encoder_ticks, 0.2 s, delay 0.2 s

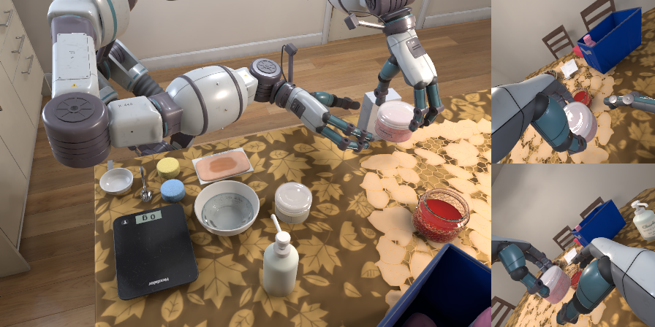R joints -62 131 87 116 2 -75 172, 883 -155 192, 84 47 -27, 49 -87 2, 108, tips 21 -6 153, 30 122 155, 6 122 154. L joints 125 10 -72 64 66 -73 26, 957 -123 229, 0 1 -100, -89 45 1, 81, tips 22 -8 153, 30 -110 155, 5 -110 155. Torso joints 284. Camera 1009 -897 768, -36 61 -71, 87 49 -1
1339,3533,3041,3371,2071,1189,4008,108,21,-6,153,30,122,155,6,122,154,3476,2165,1228,2777,2794,1221,2341,81,22,-8,153,30,-110,155,5,-110,155,284

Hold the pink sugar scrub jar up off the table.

1327,3539,3051,3367,2058,1185,4012,108,22,-7,153,30,121,155,6,122,154,3478,2164,1227,2778,2792,1221,2341,66,24,-47,147,29,-85,153,6,-95,153,284
